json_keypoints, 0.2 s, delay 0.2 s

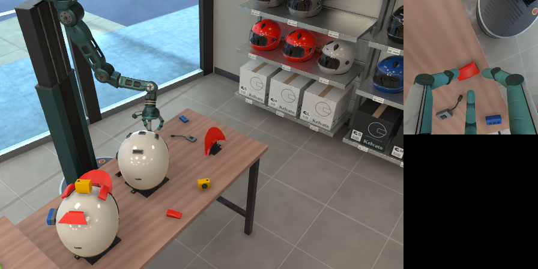R 464 -27 63, 0 0 -100, -17 98 0, 52, tips 0 -34 152, 30 17 152, -30 17 152. Base. Camera 1251 -1621 1424, -23 75 -62, 96 29 -1
{"arm": {"points": [463.7, -27.1, 182.8, 470.3, -62.5, 62.9, 457.8, 8.2, 62.8], "thumb": [0.0, -34.2, 152.4], "index": [29.6, 17.1, 152.2], "middle": [-29.6, 17.1, 152.2]}, "base": [0.0, 0.0, 0.000]}

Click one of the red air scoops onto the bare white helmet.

{"arm": {"points": [462.5, -27.3, 176.1, 469.4, -63.0, 56.1, 456.3, 8.1, 56.0], "thumb": [0.0, -34.4, 152.4], "index": [30.0, 17.2, 152.3], "middle": [-29.9, 17.2, 152.3]}}
